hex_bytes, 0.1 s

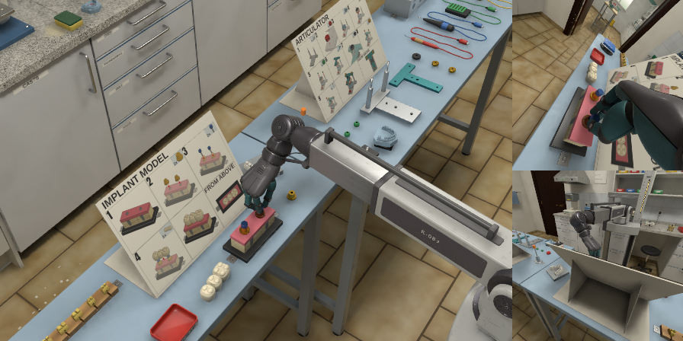R 3 1249 1089, 0 100 2, -73 1 -69, 8, tips 18 35 121, 23 59 122, 6 59 123, -8 29 65, -17 31 56. Base. Camera 2227, -1 71 70, 100 1 0

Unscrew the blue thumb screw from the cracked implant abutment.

8057F880080A80A55DFFF800800800800800800800800800800800800800800800800800800
